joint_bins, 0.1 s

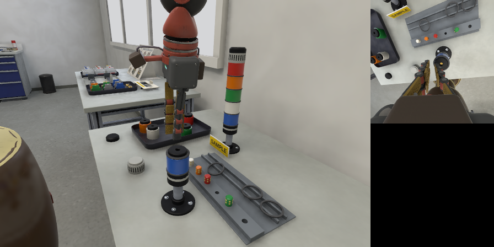R joints 39 4 33 105 19 41 -20, 426 -248 203, 11 18 -98, -55 -81 -21, 14. Torso joints 208. Camera 93 -549 405, 71 58 -39, 63 -77 1

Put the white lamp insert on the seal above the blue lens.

126 127 126 127 126 130 135 27 128
